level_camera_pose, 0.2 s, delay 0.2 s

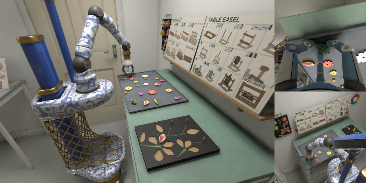R -106 448 1131, -1 100 0, 89 1 -46, 39, tips 0 -28 147, 24 14 147, -24 14 147. Base. Camera 470, -3 49 87, 100 6 0
R473612533499600500589501454039t500500500i500500500m500500500 B500500500

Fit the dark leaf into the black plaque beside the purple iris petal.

R473612533499600500589501454029t500506500i495498500m504497500
